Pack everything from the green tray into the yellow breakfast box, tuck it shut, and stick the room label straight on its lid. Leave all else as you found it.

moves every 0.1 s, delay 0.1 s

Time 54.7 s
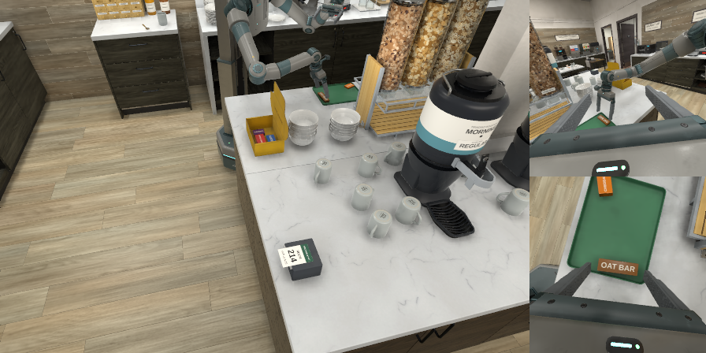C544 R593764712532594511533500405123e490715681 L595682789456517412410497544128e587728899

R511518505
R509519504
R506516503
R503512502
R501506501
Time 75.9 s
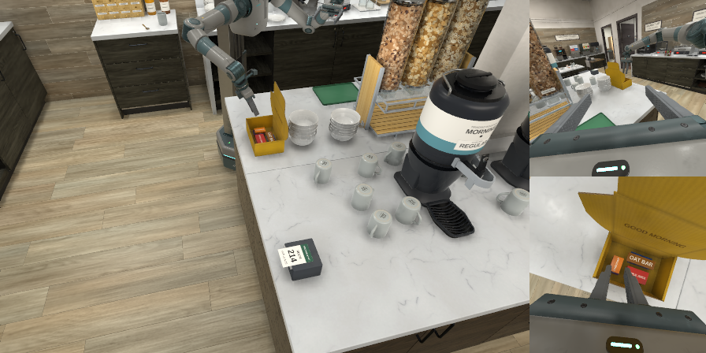C544 R488739616533594513541498409030e411652668 L594682789456517412410497544128e587728899

B494497504
B488494508
B482490513
B476487517
B469484522
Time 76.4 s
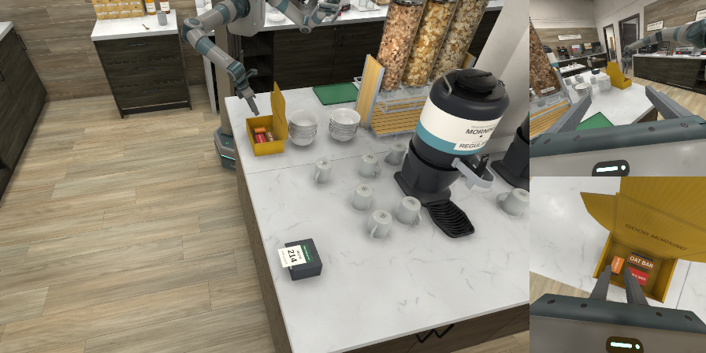C544 R488739617532594514544498410030e408652666 L588682793459517410409497541128e576728903

B464480525
B460477529
B456475532
B451473535
B448470538
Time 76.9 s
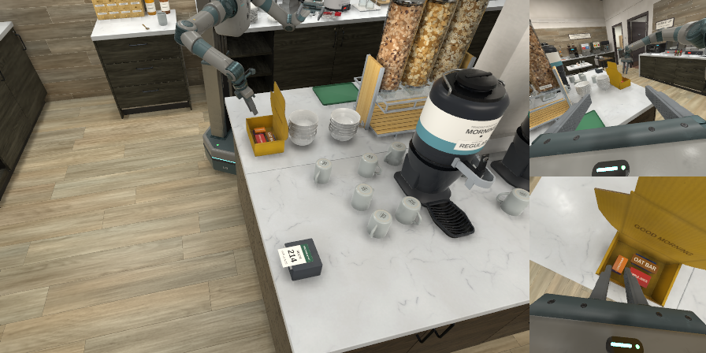C544 R485739618530594518554498416030e401652658 L565682805470517406405497530128e540728913

B445468540
B442467542
B440466543
B439464545
B438464545
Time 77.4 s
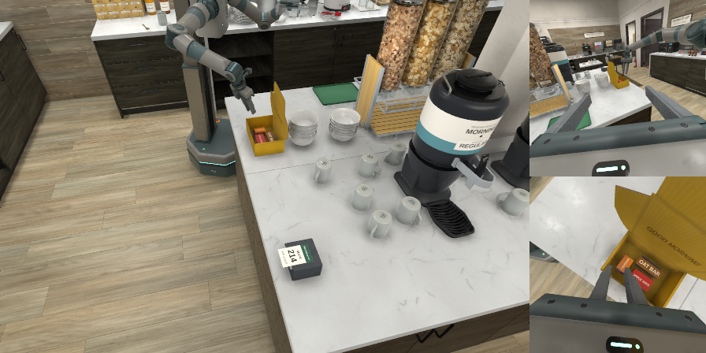C544 R482739620527594523567498426030e392652646 L530682817485517403401497514128e489728919

B438464545
B439465545
B440465544
B441466543
B443467541
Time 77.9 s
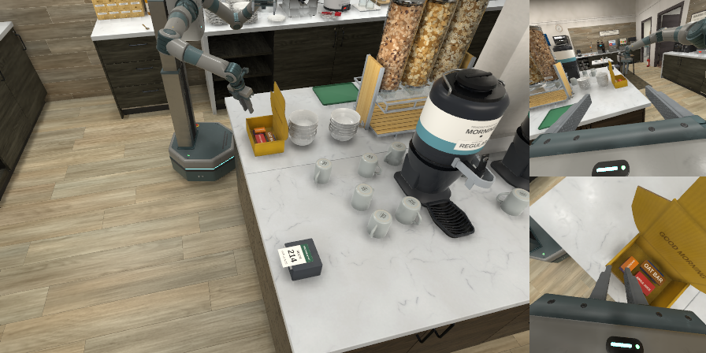C544 R478739621523594527579498438030e386653631 L492682824502517402400497497128e435728918

B446469539
B450471536
B454474534
B458477531
B462479527
